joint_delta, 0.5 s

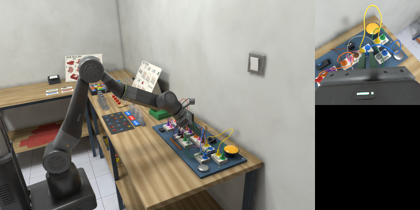R joints 11 36 82 -35 29 51, 682 -239 923, 53 -38 -76, -59 -81 0, 10. Torso joints 314. Base. Camera 52 -1012 1483, 44 81 -38, 87 -49 -6

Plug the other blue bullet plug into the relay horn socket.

R520579466431442556490 B500500500
